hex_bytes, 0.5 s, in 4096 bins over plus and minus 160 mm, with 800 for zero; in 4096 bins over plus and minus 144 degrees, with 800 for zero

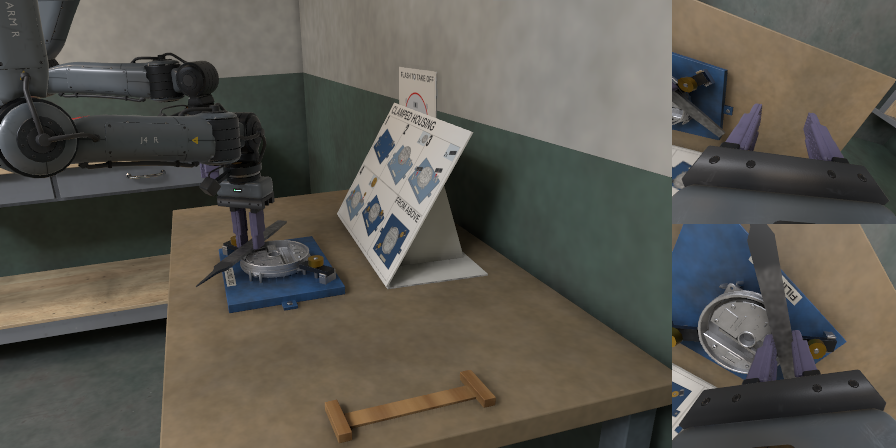R -181 371 967, 0 100 1, -94 0 35, 24. L -293 290 1169, 0 100 0, -38 0 92, 60. Base. Camera 431, -2 34 94, 100 5 0

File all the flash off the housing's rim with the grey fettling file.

9487F985A800800800FC98008008008008008005BD800800800
